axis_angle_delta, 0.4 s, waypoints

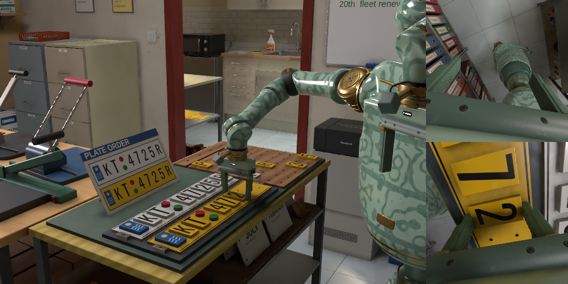R 334 -455 45, 1 1 -100, 56 -83 0, 75. L 363 267 357, 0 0 -100, 0 -100 0, 110. Base. Camera 939 810 629, -37 -89 -28, -92 38 -1

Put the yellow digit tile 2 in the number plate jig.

right position: -0.1 -0.1 -0.1; rotation: 0.41 0.91 -0.01 0.5; gripper: 8.8
left position: 0.1 -0.1 0.0; rotation: 0.74 0.67 0.03 0.1
base: 0.0 0.0 0.0
